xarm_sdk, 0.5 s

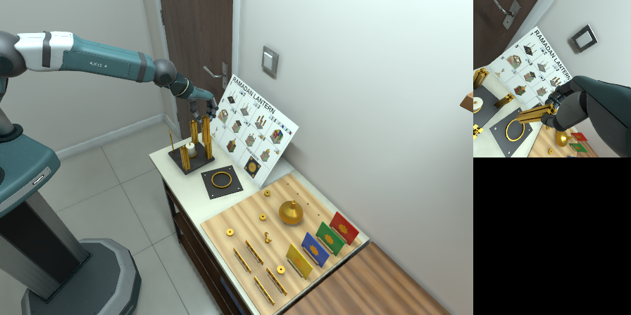R 485 545 296, 16 -7 -98, 43 90 0, 17, tips 15 31 124, 24 63 125, 6 63 125. Base. Camera 942 -98 943, -31 61 -73, 88 48 3
arm.set_servo_cartesian([485.4, 545.2, 295.6, 180.0, 10.2, 154.7])
arm.set_gripper_position(150)
arm.move_thumb(14.7, 30.9, 124.0)
arm.move_index(23.8, 63.0, 124.8)
arm.move_middle(6.0, 62.7, 125.2)
base.move(0.0, 0.0, 0.0)

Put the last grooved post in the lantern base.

arm.set_servo_cartesian([485.9, 545.1, 295.7, 180.0, 10.1, 154.7])
arm.set_gripper_position(22)
arm.move_thumb(15.3, 44.9, 120.0)
arm.move_index(22.9, 56.7, 122.8)
arm.move_middle(5.7, 56.2, 122.6)
base.move(-121.1, -0.2, 0.2)
